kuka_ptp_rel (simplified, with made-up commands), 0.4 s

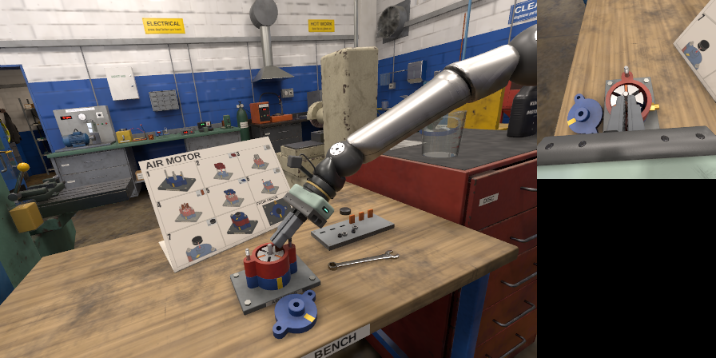R joints 86 45 55 99 18 25 102, 563 -350 102, 75 18 -64, 24 -97 0, 4. Torso joints 465. Base. Camera 623 102 377, -11 -95 -29, -98 15 -11

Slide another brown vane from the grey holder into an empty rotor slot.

PTP_REL {A1 -0.09, A2 0.44, A3 -0.12, A4 0.15, A5 -0.02, A6 -0.43, A7 -0.34}
GRIP(0.0)
